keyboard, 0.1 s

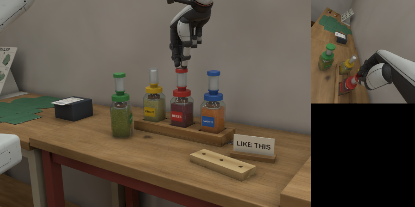R 82 147 1156, -2 100 9, -33 -9 94, 4, tips 21 53 177, 34 78 179, 9 80 178, -14 57 94, -30 55 85. Base. Camera 393, -1 24 97, 100 3 0

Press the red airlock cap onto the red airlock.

> x4 thumb 0 2 0 middle 0 -2 0
